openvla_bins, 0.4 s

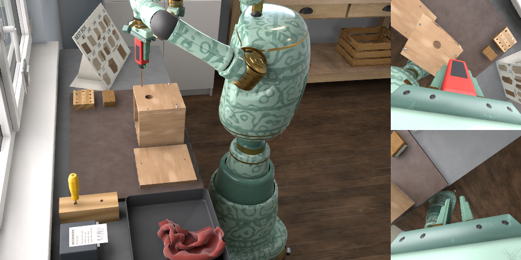R -101 -458 2167, -9 81 58, 17 -57 81, 20. L -206 -294 1834, -7 80 59, -65 -49 58, 42. Base. Camera 1215, 6 -80 -59

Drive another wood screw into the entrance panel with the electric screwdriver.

128 128 128 128 128 128 47 130 113 117 128 128 128 74 128 128 128
